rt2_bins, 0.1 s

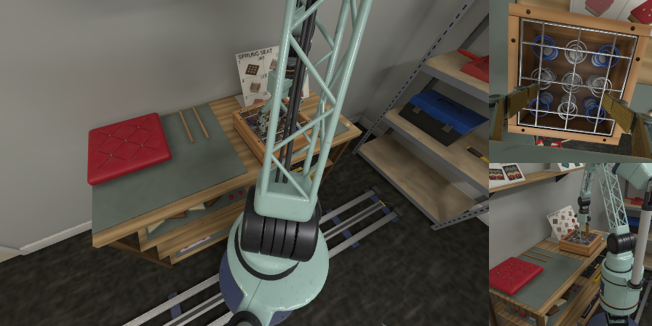R 231 -486 106, 0 0 -100, -49 -87 0, 160. Base. Head -58 54. Camera 19 148 687, 31 -50 -81, -85 -53 0

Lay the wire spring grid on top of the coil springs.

0 128 128 126 128 128 128 41 128 128 128 128 128
